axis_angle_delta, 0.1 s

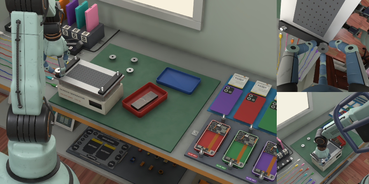R 310 188 144, 0 0 -100, -100 1 0, 37, tips 0 -27 147, 22 13 147, -23 14 147. Base. Camera -679 -787 1222, 63 40 -66, 52 -85 -2

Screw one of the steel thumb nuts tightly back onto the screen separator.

position: 0.0 0.0 0.0; rotation: -0.10 -0.02 0.99 1.2; thumb: 0.0 0.1 0.0; index: 0.0 0.0 0.0; middle: 0.0 0.0 0.0
base: 0.0 0.0 0.0
